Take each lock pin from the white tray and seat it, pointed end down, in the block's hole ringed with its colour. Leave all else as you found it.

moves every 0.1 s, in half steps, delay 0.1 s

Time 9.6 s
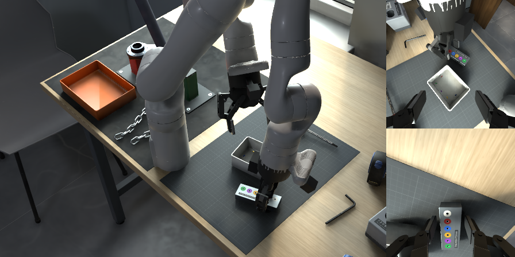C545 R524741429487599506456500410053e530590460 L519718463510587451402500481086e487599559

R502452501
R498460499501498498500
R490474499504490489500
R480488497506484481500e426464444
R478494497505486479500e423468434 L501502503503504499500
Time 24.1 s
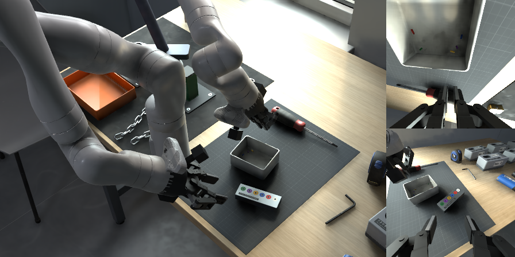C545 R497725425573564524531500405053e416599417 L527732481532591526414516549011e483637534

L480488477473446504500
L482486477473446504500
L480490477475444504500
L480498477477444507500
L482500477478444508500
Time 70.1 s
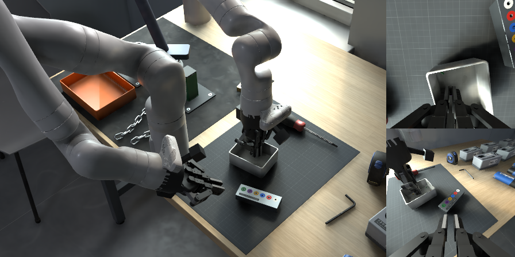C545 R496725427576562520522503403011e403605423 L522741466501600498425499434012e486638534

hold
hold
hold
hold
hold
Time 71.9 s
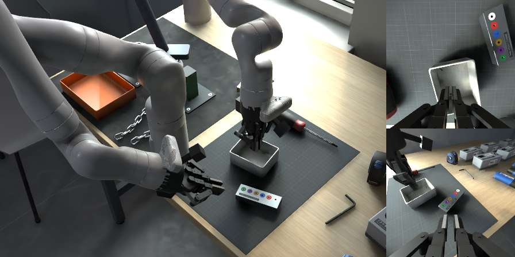C545 R496725427576562520522503403011e403605423 L522730464501600496424498435005e487633536

L515506437483520494500
L516504415477528492500
L517502405474530489500
L517510405475530487500
L517514405475528485500
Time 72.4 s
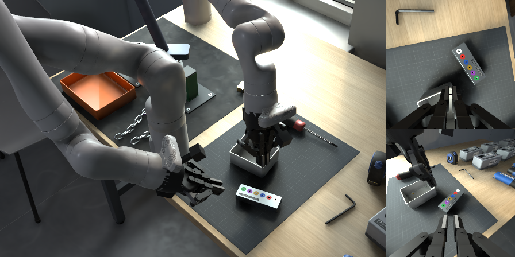C545 R496725427576562520522503403011e403605424 L525730444505597478411494455005e493641533

L520518410475528485500
L513516429479522489500
L512512451485514493500
L503514472491508497500
L501522492496502499500
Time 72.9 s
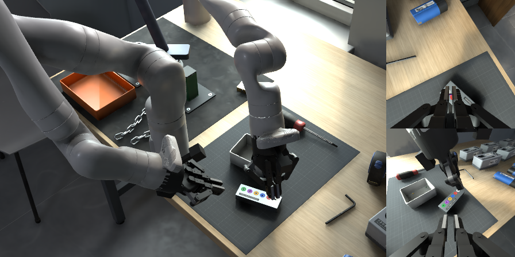C545 R496725427576562520522503403011e403605424 L529733425508592461403497474005e498652531

L500524500
L501514498
hold
hold
hold
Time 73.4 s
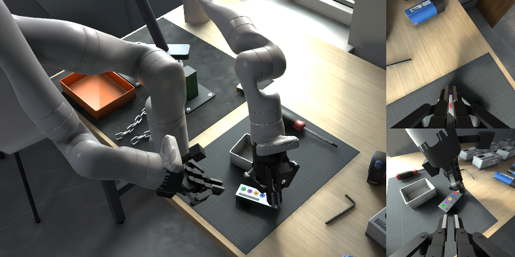C545 R496725427576562520522503403011e403605423 L529737424508591460403497474005e498653530

hold
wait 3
L499502502500500500505
hold
L500502500
Le494508498
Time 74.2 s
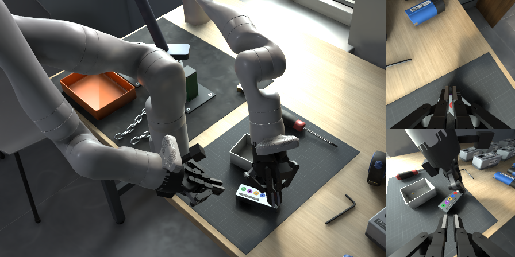C545 R496725427576562520522503403011e403605423 L529737425508591460403497474011e497652531

hold
hold
hold
hold
hold
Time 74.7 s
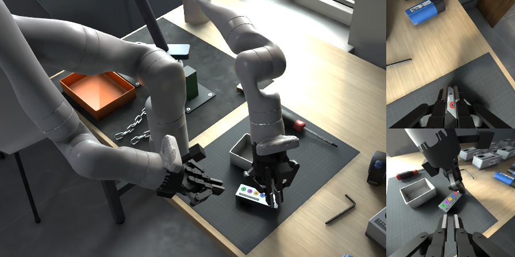C545 R496725427576562520522503403011e403605423 L529737425508591460403497474011e496653530

hold
R500500500500500500504 L500494500
L499484504501502498500
L496478518501508496500
L490478537504518493500
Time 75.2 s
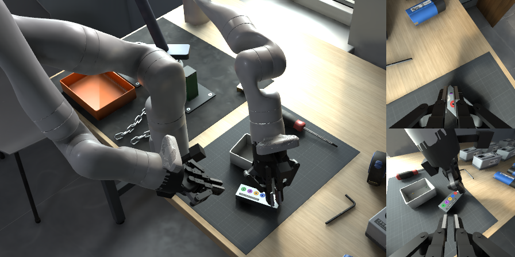C545 R496725427576562520522503403015e403605424 L529735426509591460403498476011e495648531

L487484559508524490500e471416524
L485484569508528490500e482404534
R508502501501500498500 L482478574508532490500e496400543
R526508498501500490500 L479478588511536487500e504400550
R547516497503498480500 L477476594511540487500
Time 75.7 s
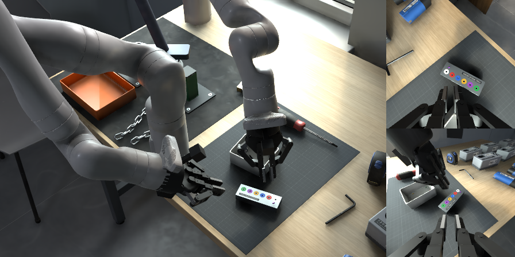C545 R498725427577561520523503403015e400609421 L525730443508593463400509502011e491623541

R567524495505498472500 L478474592511540487500
R580528493506498468500 L480478590510538489500
R584530494505498466500 L481480589510538489500
R584530494504500468500 L486476586510536489500
R566524497504500474500 L487482570509530492500
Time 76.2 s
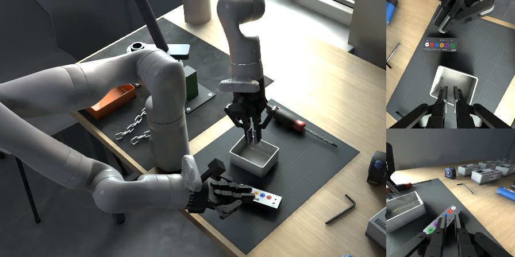C545 R518733425590536524526501403015e388655403 L519723468507595468410520540011e491602556

R547514499502500482500e493614489 L490488547508520496500
R524508498501502490500 L496494526505510497500
hold
L500502500
hold
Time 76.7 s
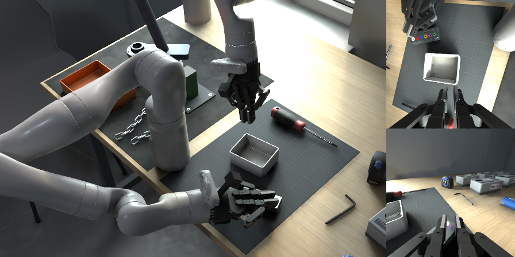C545 R527736425594524525525500403015e387671401 L517721477506596471417521552011e491598560

hold
hold
L500500500
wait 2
R500502500500494500496
R499504497500490500500e516488482
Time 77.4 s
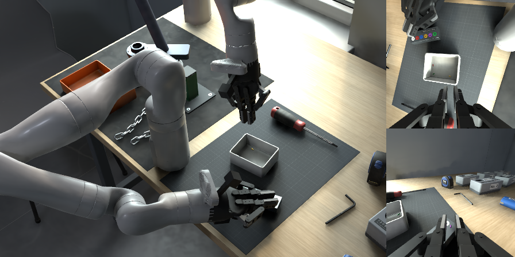C545 R527736425594524525526500403015e388670400 L517721477506596471417521552011e491598560

R499504497
R500506500
R501508503
R500510500
hold
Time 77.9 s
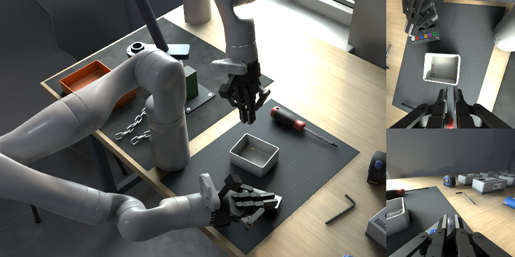C545 R526737425593524529529500404011e389671399 L517721477506596471417521552011e491598560

R501504498500500500500
hold
hold
hold
hold
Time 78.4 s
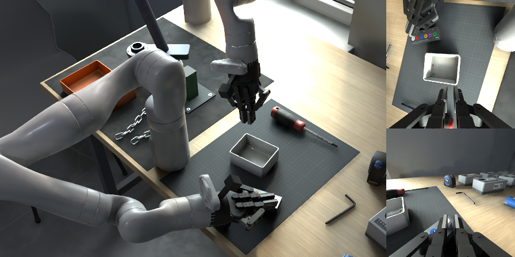C545 R526737425593524529530500404011e389671399 L517721477506596471417521552011e491598560

hold
R501498498
R501494498
R498494499
R498498499
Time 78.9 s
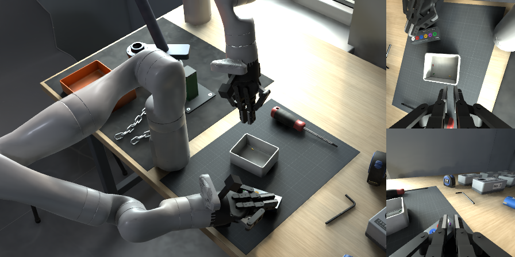C545 R526737425593524529530500404011e389670399 L517721477506596471417521552011e491598560

R498504499
R500508500
hold
R500504500
hold
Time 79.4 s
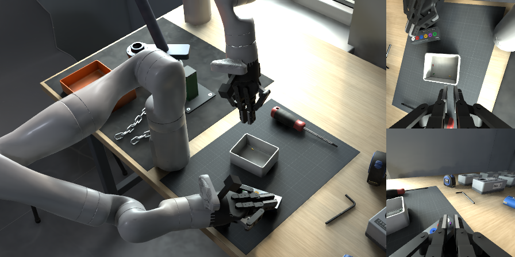C545 R526737425593524529529500404011e389671399 L517721477506596471417521552011e491598560

hold
hold
hold
hold
R501504498499500502494
R501504498499500502494
